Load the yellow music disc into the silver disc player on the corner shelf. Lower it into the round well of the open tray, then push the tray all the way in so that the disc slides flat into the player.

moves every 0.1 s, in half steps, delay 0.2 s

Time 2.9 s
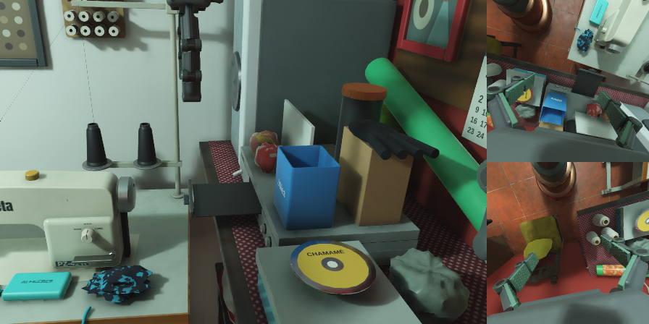C524 R536528270500600500481500598138e521476185 L480537405500600500481500598138e395499392

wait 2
L498502501500498500500
L499506503500494500500
R499500498 L499512507499490498500
L499520512497484499500e498522505
L499526513497480497500e497532508
L502534514497478497500e498540510
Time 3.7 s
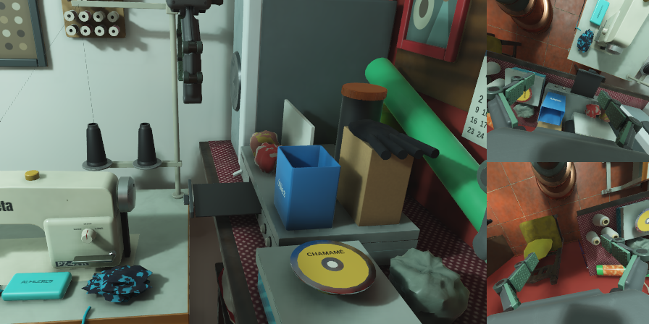C524 R536528270500600500481500598138e521476185 L480538406500600500478500598138e395500393

L506540513495476498500e502540510
L508548509495472498500e505546511
L514554507493470499500e509552511
L522560501493468499500e518554512
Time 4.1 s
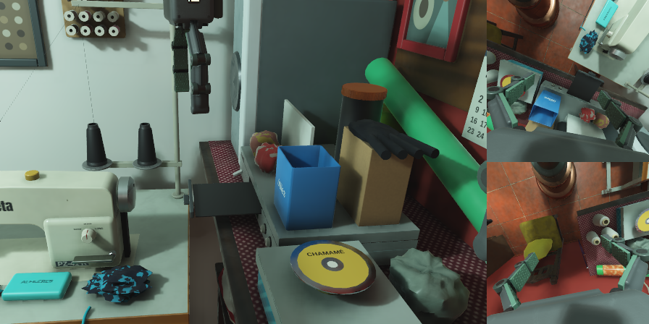C524 R536528270500600500481500598138e521476185 L480544408502600497466503594138e395506394

L531566497494468501500e522558510
L541568489494470501500e535560511
L549570478492470501500e542566510
Re498494501 L559570470492472501500e552564508
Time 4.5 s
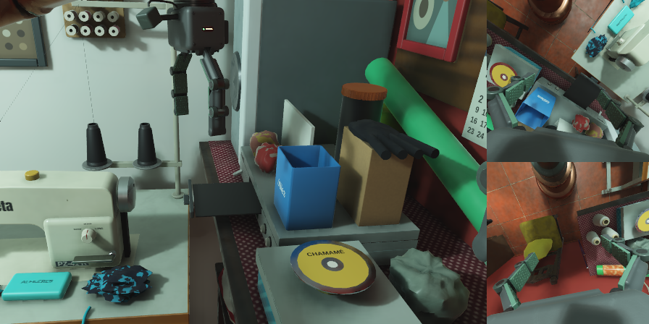C524 R536528270500600500481500598138e521476185 L483554409503600493448507585138e398514396

L567568459495474502500e559562505
L575566452497476503500
L582558442497478503500
L585550434499480503500e576542495
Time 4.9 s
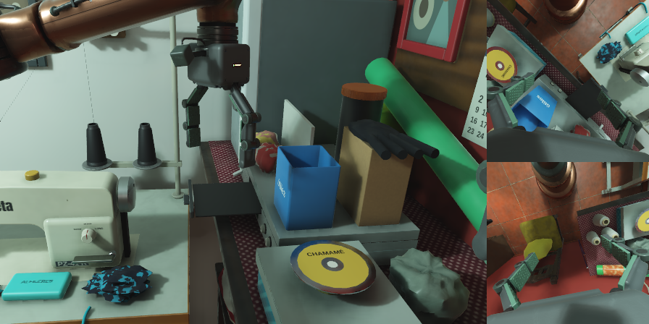C524 R536528270500600500481500598138e520475185 L492565405502599490435509576138e407525397

L585544430501484502500e577532492
L583536426503486501500e578522490
L583530424505488502500e579516487
L579522426505488502500e580508484
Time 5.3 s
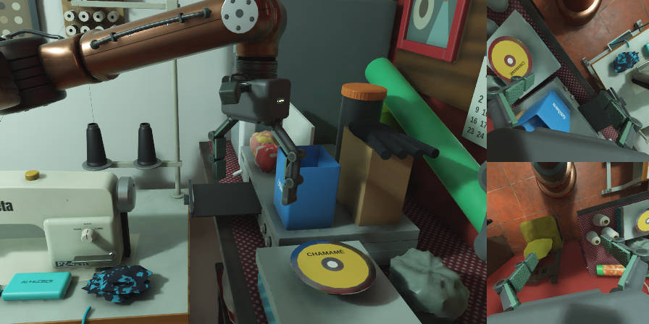C524 R536528270500600500481500598138e520475185 L508577394500599489424507565138e421533397

L573516428507490501500e575504482
L566510432508492499500e566502482
L558506437508494499500e560496482
L549502443508496499500e552496484
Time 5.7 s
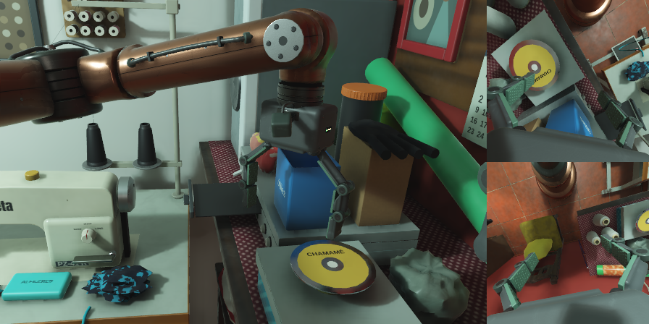C524 R536528270500600500481500598138e520475185 L522581381499600492420504560138e436536394

L543500453508496499500e546494484
L535498461505498498500e538490488
L525496472505498498500e526490491
L515498480e517492495
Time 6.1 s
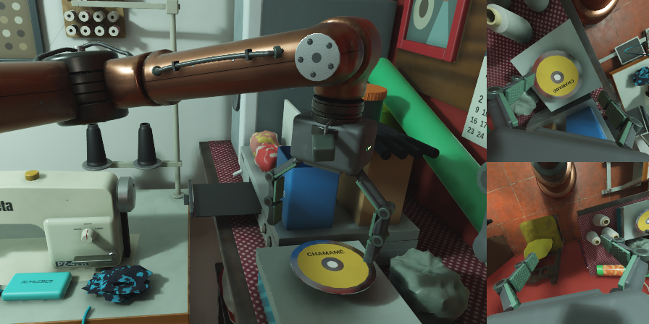C524 R536528270500600500481500598138e520475185 L532582370499600497418500557138e446535390

Le507498497
hold
hold
hold
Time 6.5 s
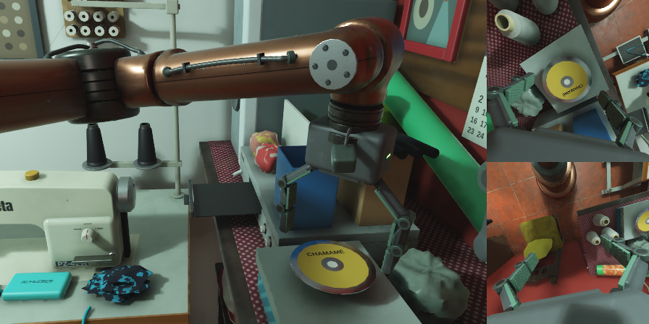C524 R536528270500600500481500598138e520475185 L535582366500600500417500556138e450534389

hold
hold
L500504500
L500510500
L500520500
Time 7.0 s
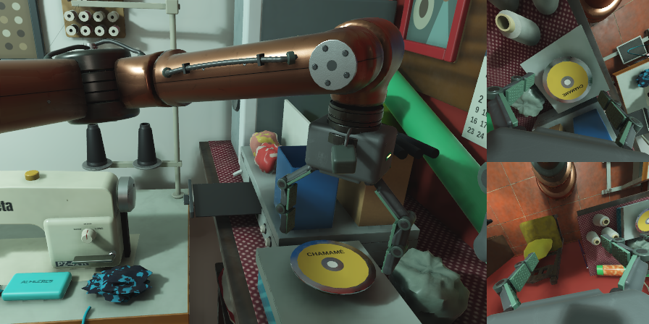C524 R536528270500600500481500598138e520475185 L535582366500600500417500556138e450534389

L502526499
L502526499
L500520500
L500512500
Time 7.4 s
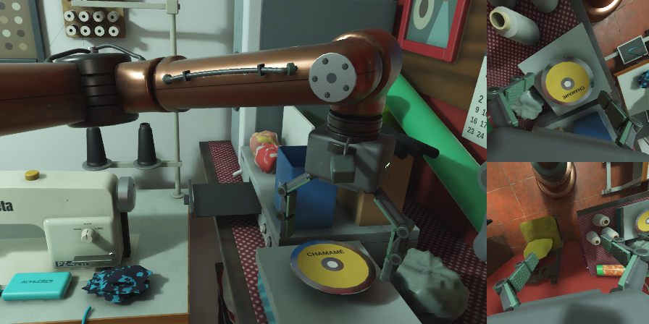C524 R536528270500600500481500598138e520475185 L535586366500600500417500556138e450535389

hold
hold
L499498498500500500472
hold
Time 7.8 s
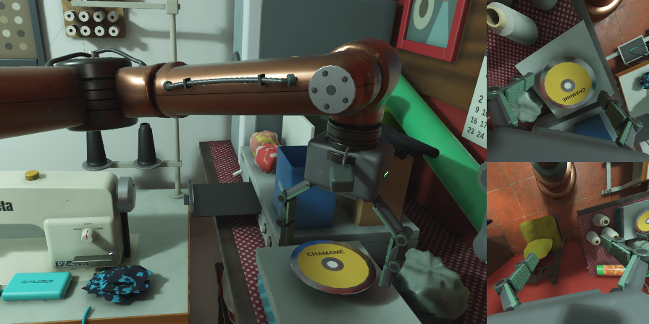C524 R536528270500600500481500598138e520475185 L536588367500600500417500556138e450536389

hold
hold
hold
hold
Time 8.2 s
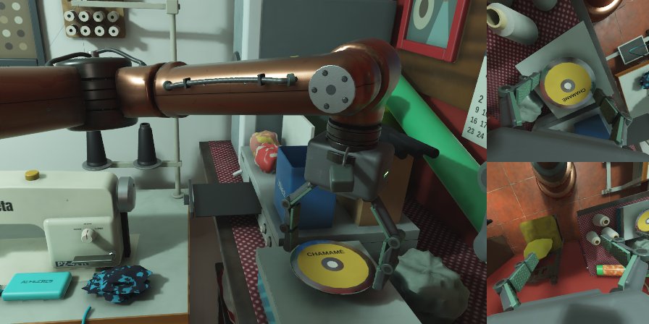C524 R536528270500600500481500598138e520475185 L535588366500600500417500556118e450536389

hold
hold
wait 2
L500490500500502500500
L498478501500504500500
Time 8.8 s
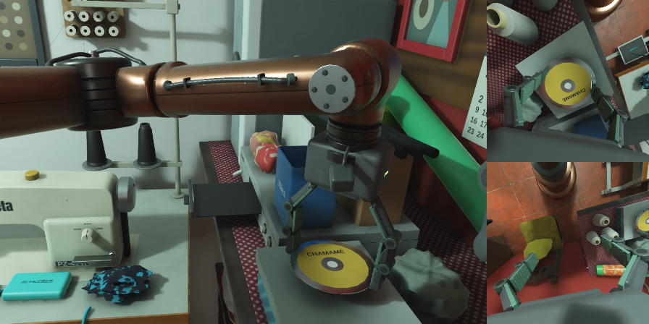C524 R536528270500600500481500598138e520475185 L535588366500600500417500556114e450536389

L490462502500508500500
L478454505500512500500e481460513
L454462514500516500500e451448524
L431478522500520500500e428446530
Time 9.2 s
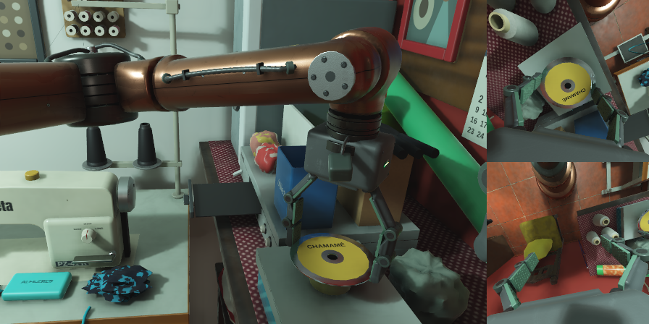C524 R536528270500600500481500598138e520475185 L535584367500600500419500559114e450535389

L413492525500522500500
L406498530498522501500
L405500537499522503500
L409502547499522503500
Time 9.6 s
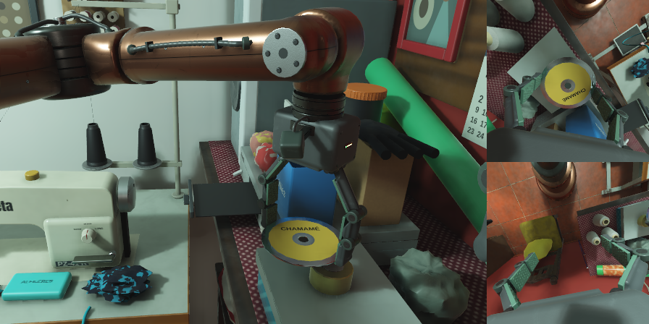C524 R536528270500600500481500598138e520475185 L523580371501600501427500568114e439526394

L418504558501522502500
L428508571500524500500
L439512590500528500500
L450516605500530500500
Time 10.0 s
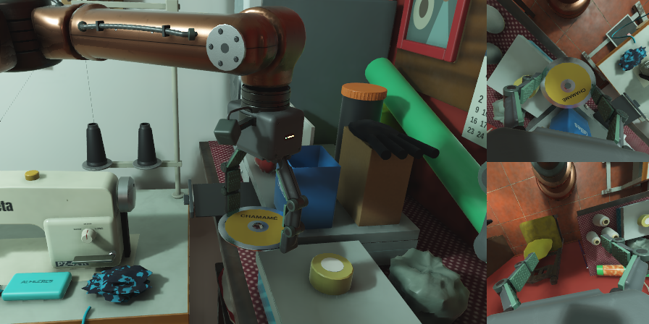C524 R536528269500600500481500598138e520475185 L507581379500600500437500578114e421517397

L462518617501530502500
L472520621501528502500
L477520626503528501500
L479520625502528499500
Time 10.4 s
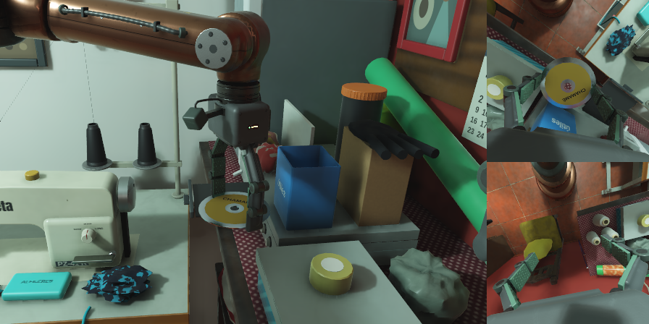C524 R536528269500600500481500598138e520475185 L499584398500600499452501588114e410509396

L479520625502528499500
L480522623502526499500
L481522615503524501500
L482518604503522501500
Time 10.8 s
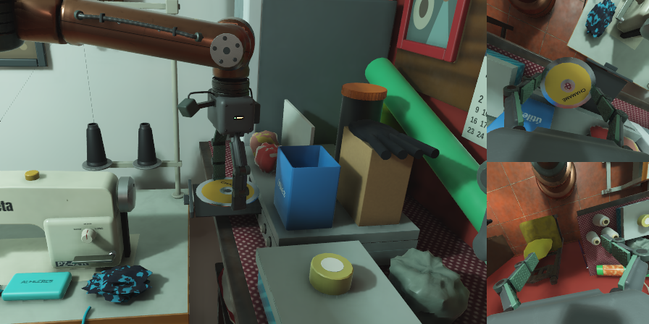C524 R536528270500600500481500598138e520475185 L496587418500600499466501594114e409510396

L486514583504518500500
L488510558504514500500
L493506534
L498502516502504499500
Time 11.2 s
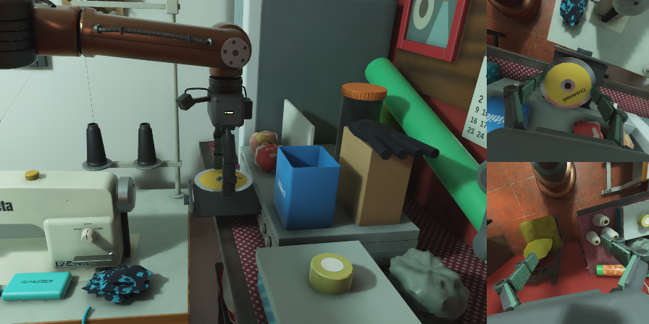C524 R536528270500600500481500598138e520475185 L492591438500600499480501598114e413516397

L501500506
hold
hold
hold
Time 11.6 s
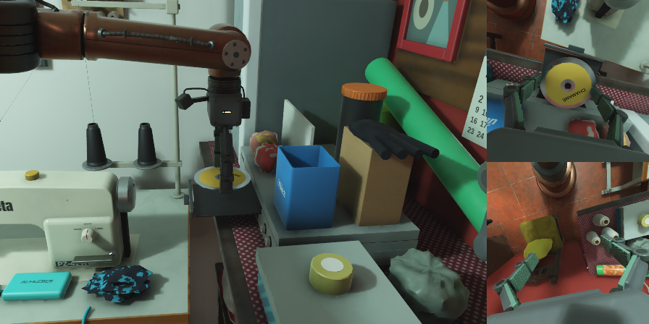C524 R536528270500600500481500598138e520475185 L492591441500600500483500599114e414517397

hold
hold
L499498498
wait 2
L499506498
L502514499
L504530498
L504542500
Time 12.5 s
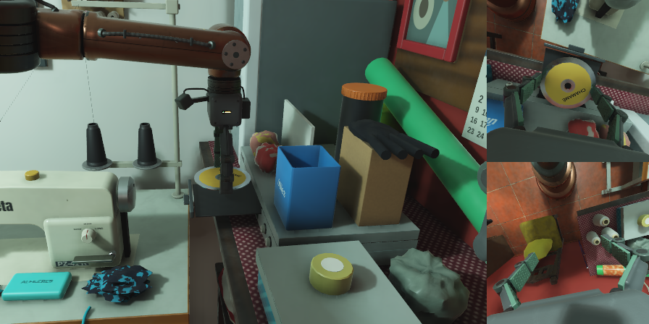C524 R536528270500600500481500598138e520475185 L492592441500600500483500599114e414517397

L506544499
L509538500
L512524501
L512516501
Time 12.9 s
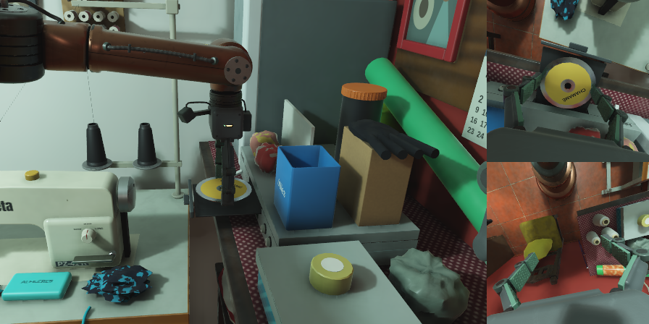C524 R536528270500600500481500598138e520475185 L493599441500600500483500599114e415521397

L509510500
L504506500
hold
hold
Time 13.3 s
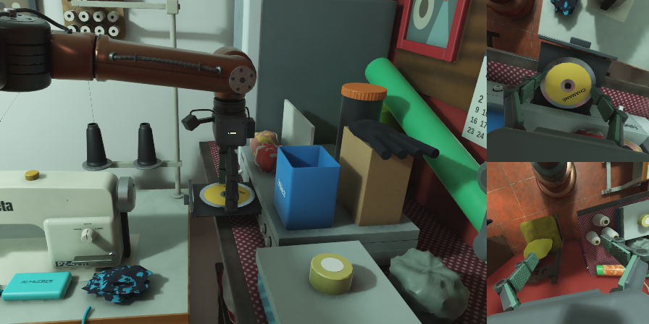C524 R536528270500600500481500598138e520475185 L495602442500600500483500599114e417524397

L499500498
hold
hold
L500498500500500500523
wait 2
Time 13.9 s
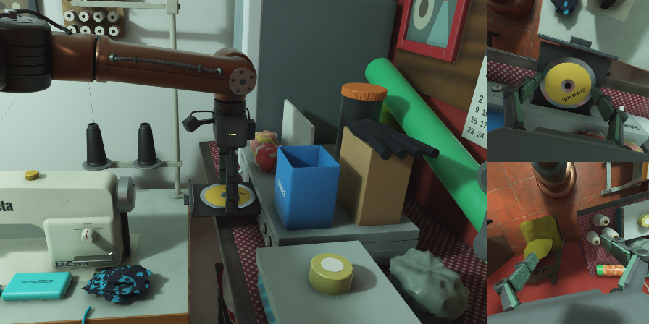C524 R536528270500600500481500598138e520475185 L495602442500600500483500599115e417525397

L499500498
hold
hold
L499496498
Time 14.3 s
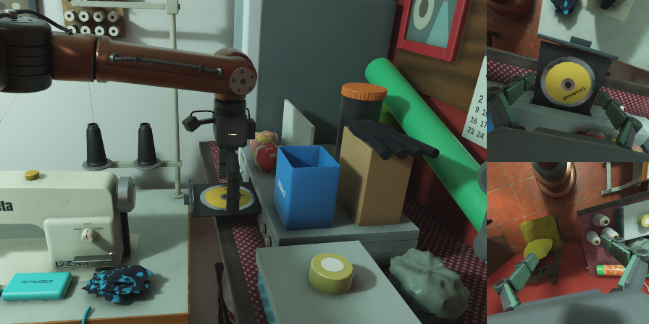C524 R536528270500600500481500598138e520475185 L495602442500600500483500599138e417525397

L497486499
L490472498499500498460
L474456496502500495460
L453446492502500490460
L426456486502500484460
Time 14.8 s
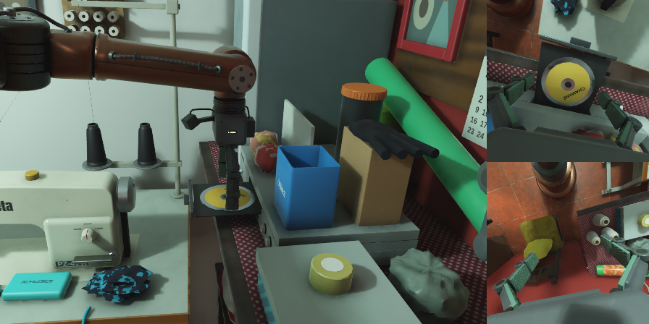C524 R536528270500600500481500598138e520475185 L494601442500600500483500599136e416523397

L404474481502500479460
L391490476502500475460
L388500475504500474460e465316426
L405516483503498477460e483378442
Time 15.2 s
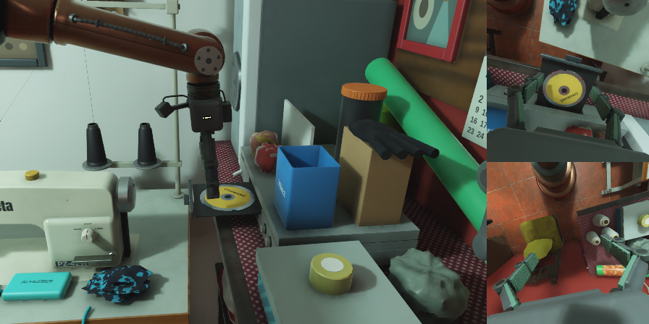C524 R536528270500600500481500598138e520475185 L485594440507600502483500599108e402504395

L430536489504498483460
R499498503 L462548497500500489460
L484550498499500494460
L497536499499500498460
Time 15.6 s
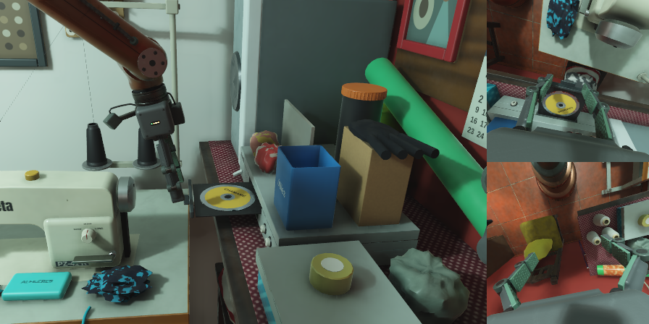C524 R536528269500600500481500598138e520475185 L467596436523597505483499598067e398479384

R501500497 L500520500500500500460
L500506500500500500460
hold
hold
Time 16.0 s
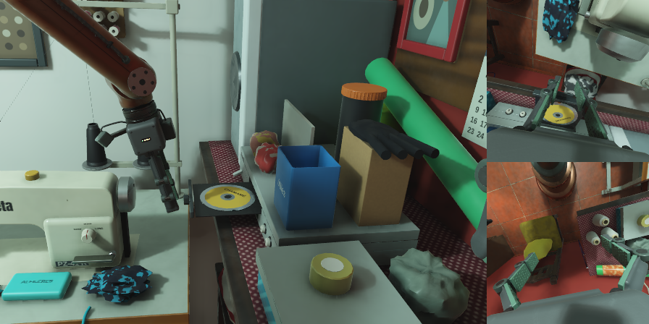C524 R536528270500600500481500598138e520475185 L465603436525597504483500599031e398482386

hold
hold
L506498499
L513498501
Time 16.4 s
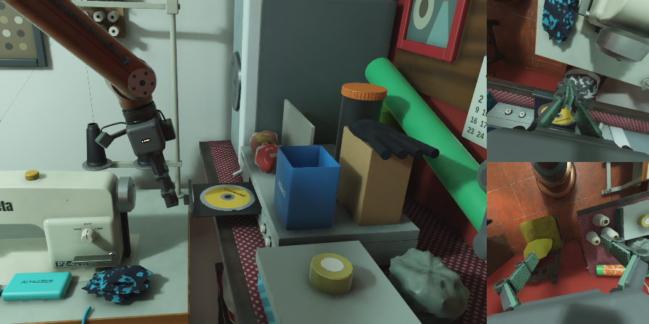C524 R536528270500600500481500598138e520475185 L464603437526597504483500599000e398482386

L523500503
L530500504
L542500506
L554498509
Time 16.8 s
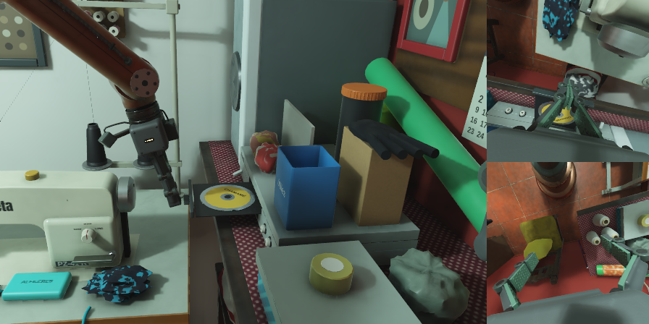C524 R536528270500600500481500598138e520475185 L466603437525597504483500599000e398484387

L567498512
L575498513
L583500514
L584498513
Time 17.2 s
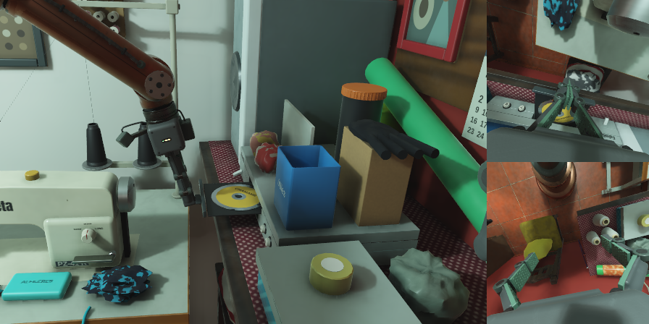C524 R536528270500600500481500598138e520475185 L475603438525597504483501599000e399491390

L580498513
L573498512
L559500511
L547500508
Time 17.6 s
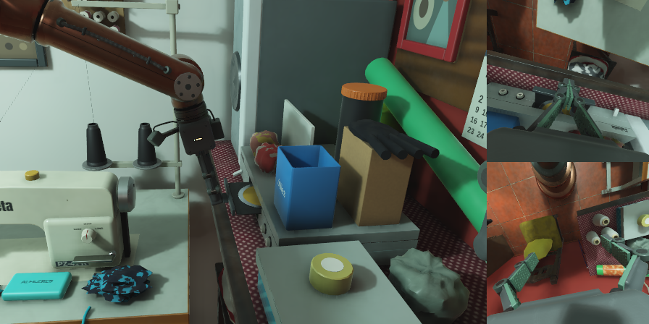C524 R536528270500600500481500598138e520475185 L490603441525597504483501599000e402506395

L530500504
L521498502
L513498501
L512498501
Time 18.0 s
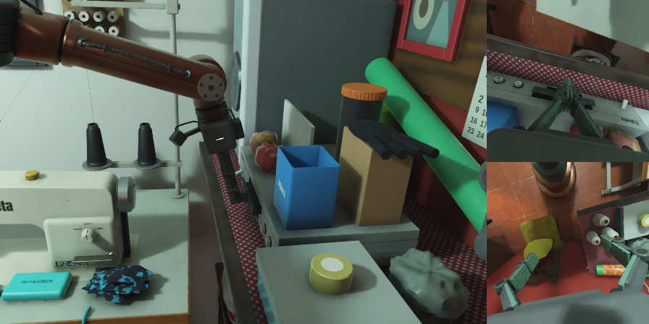C524 R536528270500600500481500598138e520475185 L498603442525597504483501599000e407515397

L509500500
L509500500
hold
hold
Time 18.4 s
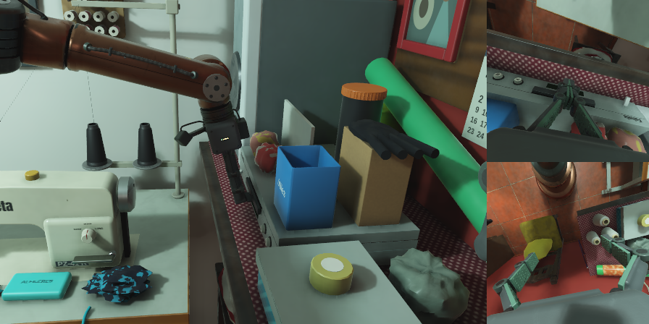C524 R536528270500600500481500598138e520475185 L501603443525597504483500599000e408517397

R500500500
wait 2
L497496499
L488494497502500499540
L466490493502500499540
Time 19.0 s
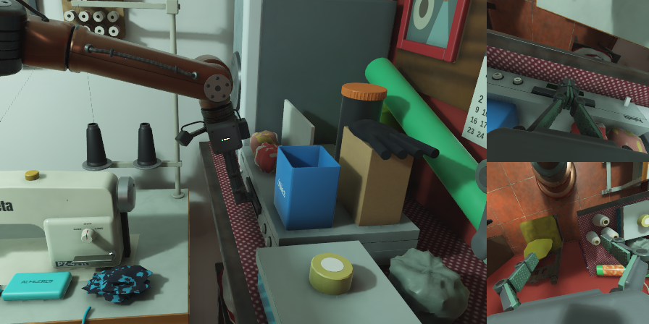C524 R536528270500600500481500598138e520475185 L501604443525597504483500599000e409518397

L447486488500500500540
L431474487500500500540
R499498498 L426460486500500500540
L433444488500500500540
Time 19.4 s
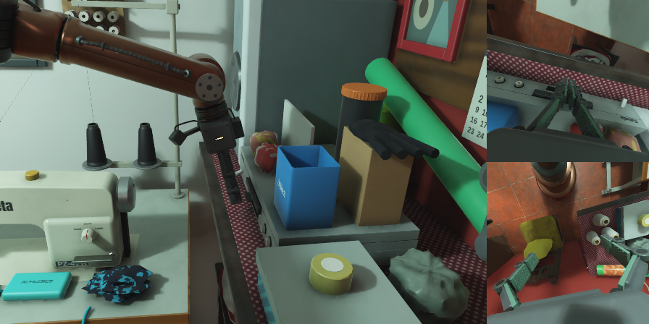C524 R536528270500600500481500598138e520475185 L497602442525597505483500599009e405512396

R501500497 L442430488498500501540
L452422490498500501540
L459424492498500501540
L468434492498500501540
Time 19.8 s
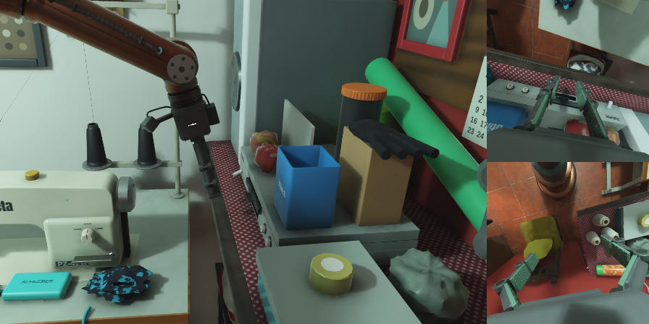C524 R536528270500600500481500598138e520475185 L486596440526596505483499598039e399493391

L476446495498500501540
L485464496498500501540
L491480500498500501540
L496492500498500501540
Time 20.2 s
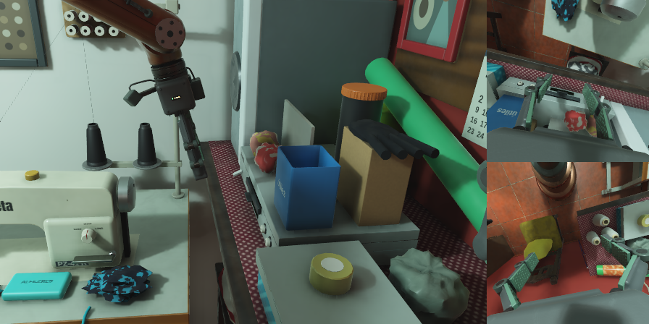C524 R536528270500600500481500598138e520475185 L479582439526596505482500598080e398480385

L498498501501500502540
hold
hold
hold
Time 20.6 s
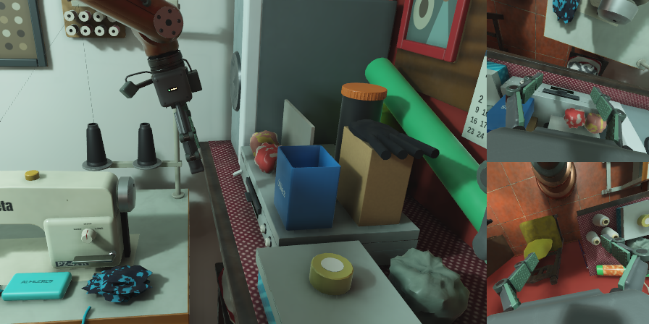C524 R536528270500600500481500598138e520475185 L477579439526597504482500598115e397478384

hold
hold
L499500498
hold
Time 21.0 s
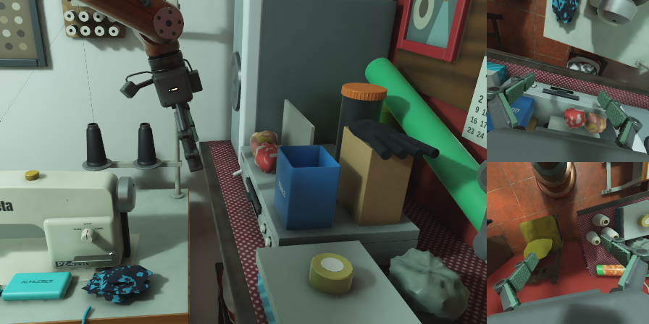C524 R536528270500600500481500598138e520475185 L477579439525597505482500598138e397478384

hold
hold
hold
hold
